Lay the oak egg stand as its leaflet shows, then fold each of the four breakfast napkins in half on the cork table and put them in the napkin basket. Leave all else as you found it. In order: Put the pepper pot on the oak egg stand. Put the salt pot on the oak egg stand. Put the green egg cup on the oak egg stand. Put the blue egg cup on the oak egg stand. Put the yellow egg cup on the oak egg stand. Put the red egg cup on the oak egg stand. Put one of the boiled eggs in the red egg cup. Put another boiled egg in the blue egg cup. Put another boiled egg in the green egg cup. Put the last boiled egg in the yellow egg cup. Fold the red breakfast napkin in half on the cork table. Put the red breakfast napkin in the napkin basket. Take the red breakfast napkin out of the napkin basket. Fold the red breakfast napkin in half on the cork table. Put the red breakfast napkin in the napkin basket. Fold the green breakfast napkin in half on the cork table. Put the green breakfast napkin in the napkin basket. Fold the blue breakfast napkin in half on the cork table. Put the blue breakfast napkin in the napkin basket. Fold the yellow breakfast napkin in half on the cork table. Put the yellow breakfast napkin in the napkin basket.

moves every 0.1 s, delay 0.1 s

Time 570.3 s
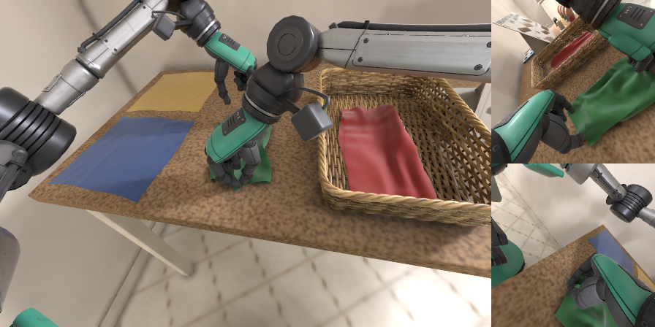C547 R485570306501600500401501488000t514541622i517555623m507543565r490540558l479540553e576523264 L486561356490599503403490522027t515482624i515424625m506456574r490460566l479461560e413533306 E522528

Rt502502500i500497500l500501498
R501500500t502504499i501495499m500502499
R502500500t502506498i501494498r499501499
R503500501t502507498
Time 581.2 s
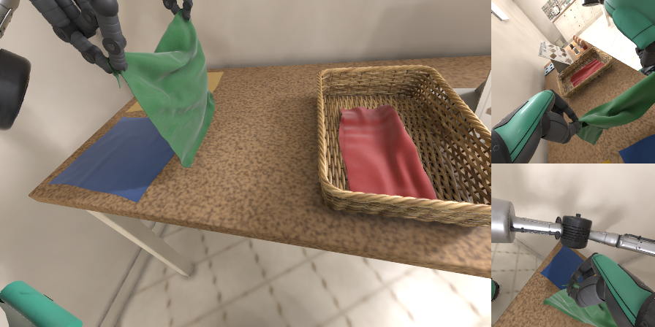C547 R457516310500600500403500522000t514541623i517555624m507545563r490543556l478542551e545493261 L468516359500600500403500522000t515461623i517447624m507455563r490457556l478458551e417513305 E522528

hold
hold
hold
hold
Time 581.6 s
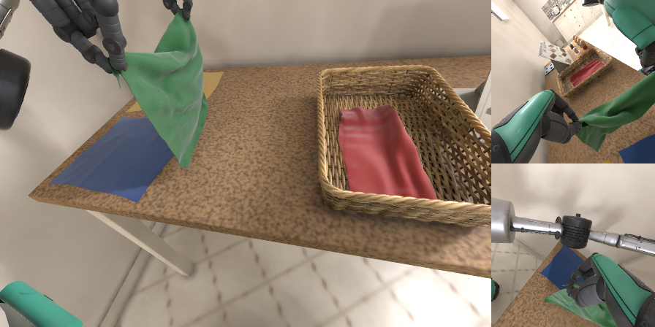C547 R457516310500600500403500522000t514541623i517555624m507545563r490543556l478542551e545493261 L468516359500600500403500522000t515461623i517447624m507455563r490457556l478458551e417514305 E522528

hold
hold
hold
hold
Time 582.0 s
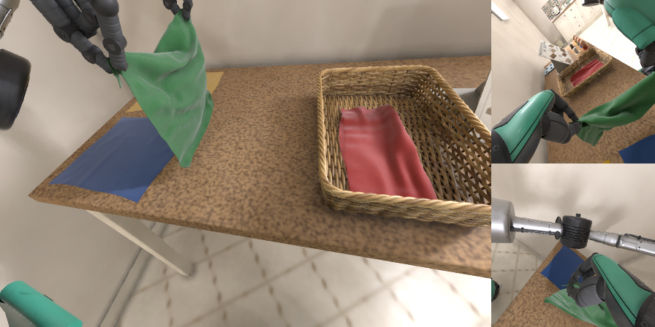C547 R457516310500600500403500522000t514541623i517555624m507545563r490543556l478542551e546493261 L468516359500600500403500522000t515461623i517447624m507455563r490457556l478458551e417514305 E522528

hold
hold
hold
hold
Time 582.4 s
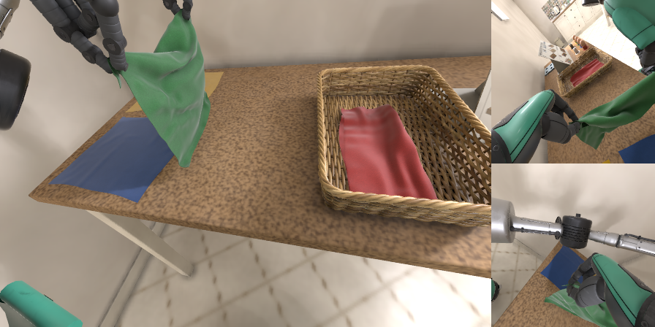C547 R457516310500600500403500522000t514541623i517555624m507545563r490543556l478542551e546493261 L468516359500600500403500522000t515461623i517447624m507455563r490457556l478458551e417514305 E522528

hold
hold
hold
hold
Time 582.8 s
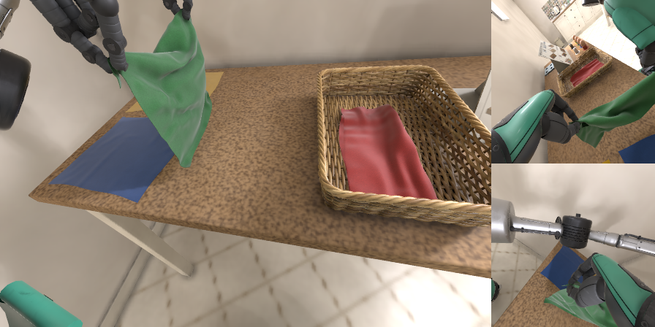C547 R457516310500600500403500522000t514541623i517555624m507545563r490543556l478542551e546493261 L468516359500600500403500522000t514461623i517447624m507455563r490457556l478458551e417514305 E522528

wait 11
R504500499 L504500499
R508500498 L509501499
R513501497 L514502498
R517501496 L517503497
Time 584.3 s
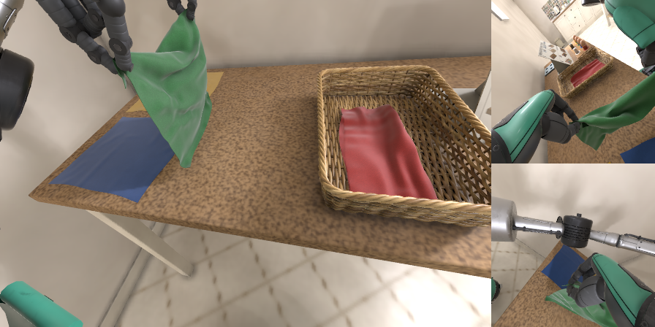C547 R460516310500600500403500522000t514541623i517555624m507545563r490543556l478542551e548493261 L471517359500600500403500522000t514461623i517447624m507455563r490457556l478458551e418514305 E522528

R520501495e522495494 L520504496
R522501495e523494492 L522504496
R523501495e523498494 L524504496
R524502495e524502495 L524505496
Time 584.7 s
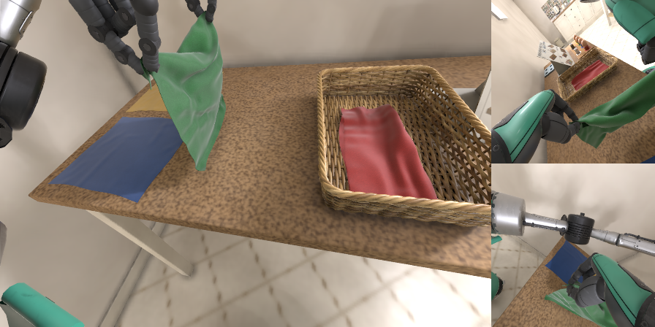C547 R467517308500600500403500522000t514541623i517555624m507545563r490543556l478542551e557491259 L478518357500600500403500522000t514461623i517447624m507455563r490457556l478458551e420515306 E522528

R524501495e523501494 L524505496
R523501495500500500500 L523505496
R523501495 L523504496
R523501495 L523504496
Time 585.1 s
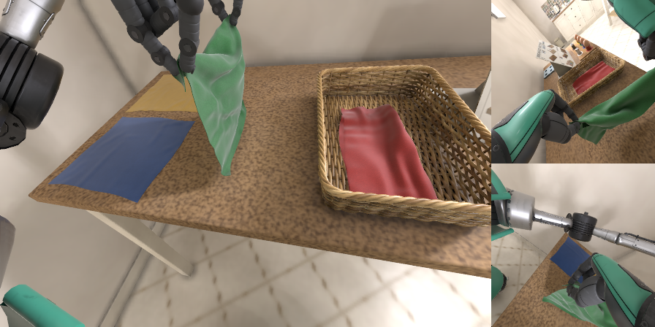C547 R479518306500600500403500522000t514541623i517555624m507545563r490543556l478542551e567492256 L490521355500600500403500522000t514461623i517447624m507455563r490457556l478458551e424516308 E522528

R523501495 L523504496
R523502495 L524504496
R523502494e519501490 L524505496
R523501494 L523504496
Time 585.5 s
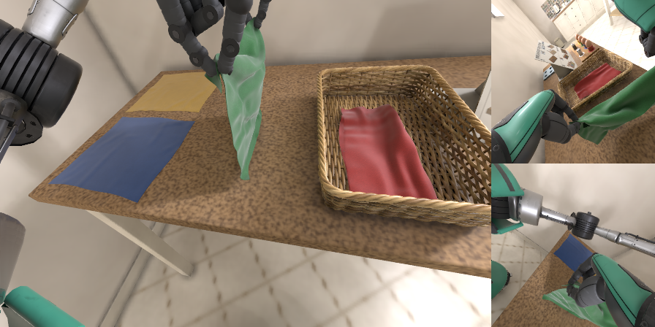C547 R489519303500600500403500522000t514541623i517555624m507545563r490543556l478542551e576494253 L500523354500600500403500522000t514461623i517447624m507455563r490457556l478458551e429516309 E522528

R520501495 L520503496
R517501496 L517503497
R513500498 L513503498
R509500498 L509502498
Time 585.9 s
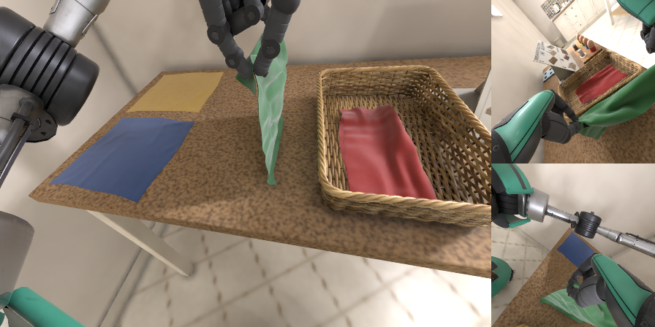C547 R497519302500600500403500523000t514541623i517555624m507545563r490543556l478542551e583496249 L508525352500600500403500522000t514461623i517447624m507455563r490457556l478458551e434517310 E522528

hold
hold
R500500500
R500500500 L500500500
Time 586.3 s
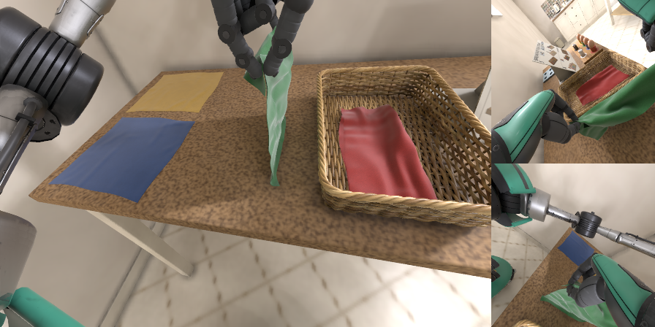C547 R499519301500600500403500522000t514541623i517555624m507545563r490543556l478542551e585496249 L510525352500600500403500522000t514461623i517447624m507455563r490457556l478458551e435517310 E522528

hold
hold
hold
hold
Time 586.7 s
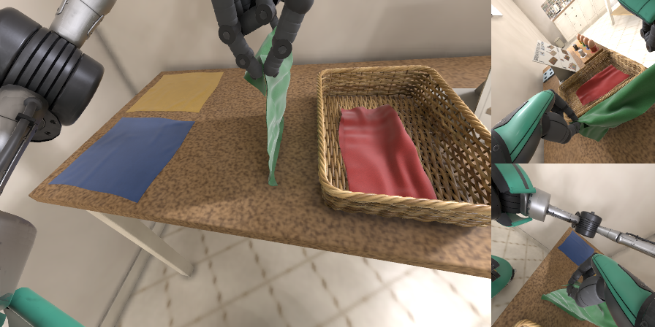C547 R499520301500600500403500522000t514541623i517555624m507545563r490543556l478542551e585496249 L510525352500600500403500522000t514461623i517447624m507455563r490457556l478458551e435517310 E522528

hold
hold
hold
hold
hold
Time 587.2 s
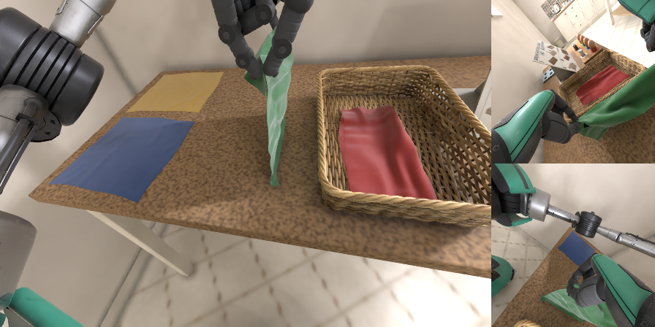C547 R499520301500600500403500522000t514541623i517555624m507545563r490543556l478542551e585496249 L510525352500600500403500522000t514461623i517447624m507455563r490457556l478458551e435517310 E522528

hold
hold
R499502500 L499501500e497498499
R497504500 L497504500
R494507500 L494507501
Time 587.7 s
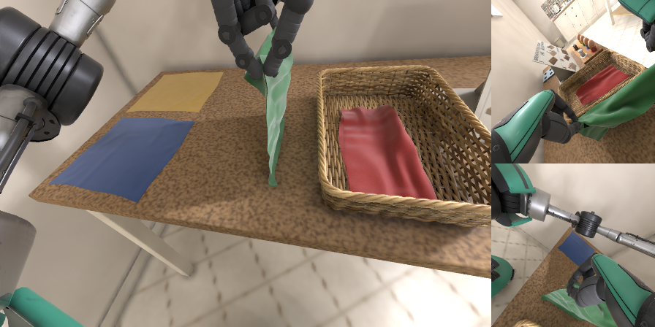C547 R499520301500600500403500522000t514541623i517555624m507545563r490543556l478542551e585496249 L510525352500600500403500522000t514461623i517447624m507455563r490457556l478458551e435517310 E522528

R493509501 L493509501
R491510502 L491510502
R489511502 L489511502
R488511502e494500504 L488510503
